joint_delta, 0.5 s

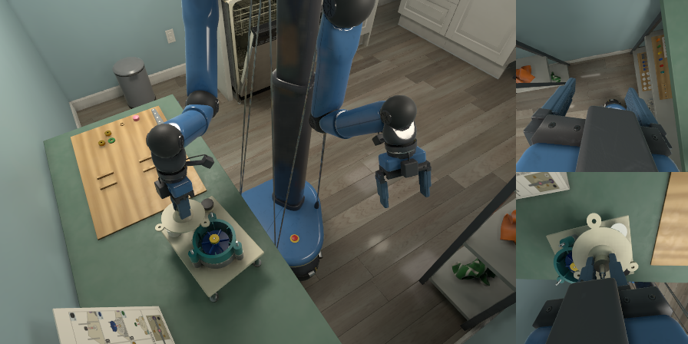R joints -26 28 94 -1 -113 47, 556 10 209, 15 5 -99, -37 -92 -10, 27. L joints 58 -9 145 0 -109 -18, 254 497 237, 24 40 -88, 66 -73 -15, 94. Torso joints 809. Base. Camera 838 447 930, -52 -35 -78, -52 86 -4

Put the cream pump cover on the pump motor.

R421621284506516557491 L500499502500500500500 B500500500
